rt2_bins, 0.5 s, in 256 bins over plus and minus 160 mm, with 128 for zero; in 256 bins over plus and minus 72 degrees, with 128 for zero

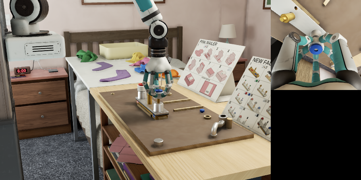R 511 -170 121, 0 0 -100, -27 -96 0, 35, tips 0 -26 145, 25 -8 146, 15 22 145, -15 20 145, -24 -8 146. Base. Camera 5 -1262 457, 34 90 -26, 93 -36 -2

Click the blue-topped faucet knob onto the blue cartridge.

0 127 128 123 128 128 128 222 128 128 128 128 128 128 128 128 128 128 128 128 128 128 128 128 128 128
